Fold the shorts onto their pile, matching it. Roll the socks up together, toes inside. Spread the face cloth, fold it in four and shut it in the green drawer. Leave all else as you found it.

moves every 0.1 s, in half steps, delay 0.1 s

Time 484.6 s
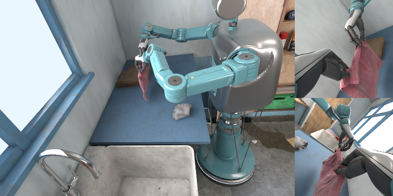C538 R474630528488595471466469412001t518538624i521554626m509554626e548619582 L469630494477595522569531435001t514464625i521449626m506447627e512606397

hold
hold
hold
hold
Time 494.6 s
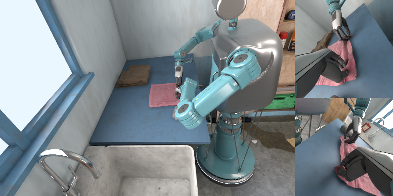C538 R532693530499600496464496407010t516538621i521559623m504566624e591631601 L528693482498600504545504411007t516458620i521437624m504436624e524637387

R503502506t499496501i500501501 Lt499505503i500499501
Rt500496501i500501501 Lt499504502
Rt500496501i500502501m500498500 Lt499503501
Lm500501501
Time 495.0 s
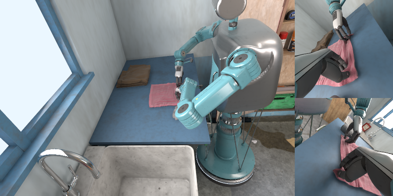C538 R532693530499600496464496407014t516533623i521560624m504564625e591630601 L528692482498600504545504411013t516464623i521436625m504436624e524637387

Rt500497501 Lt500503501
L500502500
hold
Rt500498501i500501500
hold
Rm500499500
R500500502494500503500i500501500 L500502500505500503500t499503501
R502500502489500504500i500503500m499500500 L500500502509500506500t499504501
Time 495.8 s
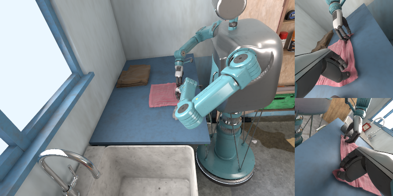C538 R532692530499600496464496407018t515530624i521562625m504564625e591630601 L528692482498600504544505411014t516465624i521436625m504437625e524637387

R502500502485502505500m500501500 L500500502514500508500t499505501i500501501
R504500499483502507500 L500500502516500507500i500501500
R506500499483500507500t500498500 L500502502516500507500t500504500
R506502501485500505500 L500502500515500505500
